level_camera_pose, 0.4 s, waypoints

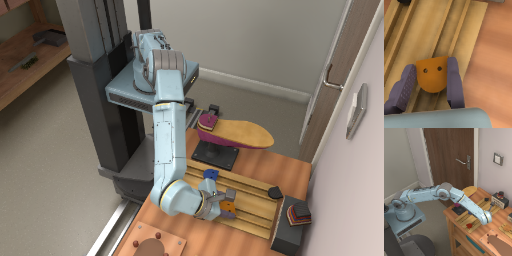R 106 784 451, 79 61 8, 10 0 -99, 45. Base. Camera 1635, 0 71 70, 100 -1 0
R526696363579561508510500401045 B500500500

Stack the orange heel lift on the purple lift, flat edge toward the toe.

R526686365579561507509500400035
